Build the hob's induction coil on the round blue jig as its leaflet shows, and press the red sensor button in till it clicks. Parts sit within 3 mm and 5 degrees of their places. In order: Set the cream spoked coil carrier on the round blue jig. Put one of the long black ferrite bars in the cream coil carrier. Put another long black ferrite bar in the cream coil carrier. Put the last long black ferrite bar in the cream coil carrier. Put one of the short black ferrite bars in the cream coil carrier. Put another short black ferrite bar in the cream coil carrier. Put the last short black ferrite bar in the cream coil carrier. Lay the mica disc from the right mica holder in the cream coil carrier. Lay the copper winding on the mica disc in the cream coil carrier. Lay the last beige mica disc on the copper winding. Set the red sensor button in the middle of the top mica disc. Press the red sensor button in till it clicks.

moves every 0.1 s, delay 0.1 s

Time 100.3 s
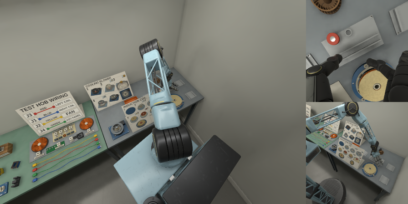C555 R535763485506597522600495496066t500446676i530623659m500535663r470624657e497603411

R476501516506509498500t500511489
R474501516506509499500t500511485
R475501516506509499500t500510489m500500499
R476501516505508498500t500504499i500499500m500496498r500498502
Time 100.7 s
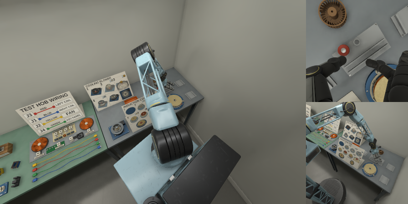C555 R525763492511595529598494482050t500460664i530623659m500534661r470624657e485607409

R478501514505508498500t500497503i500502498m500500499r500500499
R480501512505507499500t500499498m500501500
R489500507t500501497m500501501r500501499
Rt500501499i500502499m500497499r500501499
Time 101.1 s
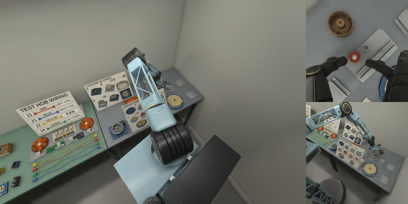C555 R516764498516593533595494471048t500462662i530621660m500533660r470621660e472614406

R501500500t500499500i500503497m500501500r500504496
Rt500501498m500501500r500505496
R500501500r500504496
R500509500t500501499i500501500m500498500
